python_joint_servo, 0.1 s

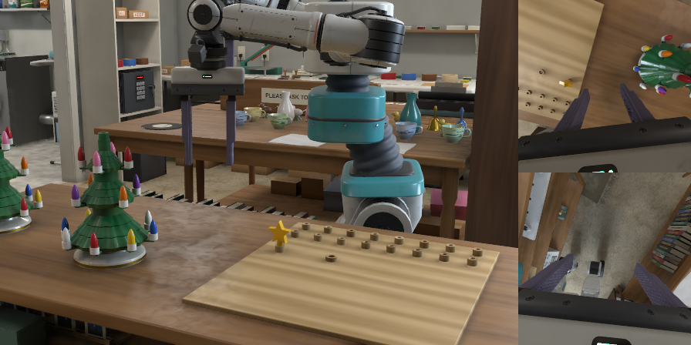R joints 114 44 -93 109 -69 97 -113, 404 -176 1032, 0 0 -100, 0 -100 0, 128. L joints 85 108 -76 108 -86 98 -81, 269 563 952, 0 1 -100, 99 16 0, 64. Torso joints 330. Base. Camera -23 1732 1203, 16 -96 -23, -99 -17 0
right.servo_j([1.983, 0.765, -1.624, 1.911, -1.210, 1.688, -1.980])
right.gripper.move(0.128)
left.servo_j([1.492, 1.891, -1.333, 1.884, -1.505, 1.714, -1.405])
left.gripper.move(0.064)
torso.move(0.330)
base.move(0.000, 0.000, 0.000)

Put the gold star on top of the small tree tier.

right.servo_j([1.982, 0.765, -1.625, 1.912, -1.212, 1.687, -1.980])
left.servo_j([1.467, 2.044, -1.419, 2.008, -1.502, 1.605, -1.585])
